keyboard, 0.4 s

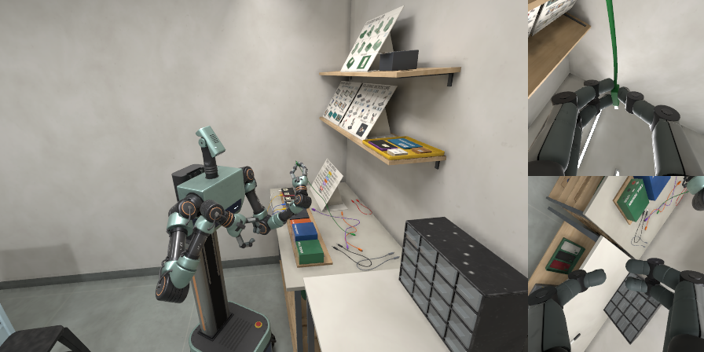R -81 624 959, 61 73 32, 45 -65 62, 21, tips 0 -20 130, 12 19 131, -12 18 130. L 155 518 1496, 0 -56 83, -92 31 22, 3, tips 0 10 145, 12 -10 146, -12 -10 147. Base. Camera 1800, -3 35 93, 100 8 0

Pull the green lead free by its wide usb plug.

R> x1 L> a13 r10 w2 k11 q7 l8 x3
